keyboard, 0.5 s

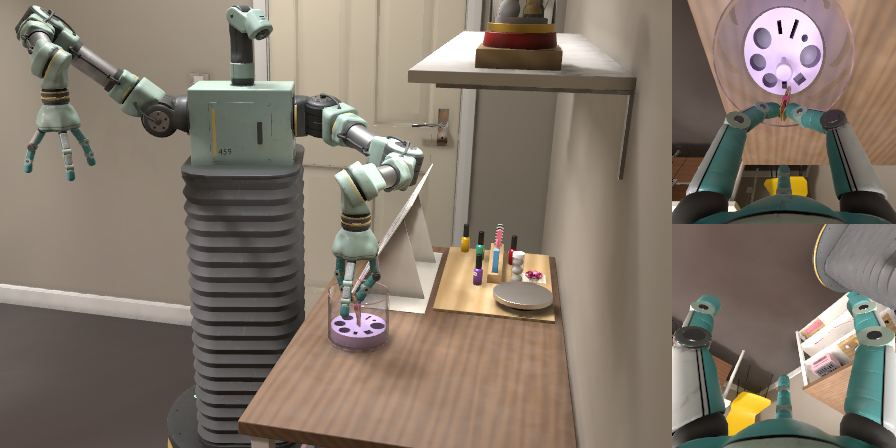R -631 402 1629, 0 100 0, 100 0 0, 142, tips 0 -82 147, 71 41 147, -71 41 147. L 44 608 1372, 0 100 -1, 96 0 29, 67, tips 0 10 146, 10 -8 148, -89 -51 135. Base. Camera 730, 0 31 95, 100 -1 0

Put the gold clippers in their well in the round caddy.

L> d1 f2 w1 i1 j1 x15
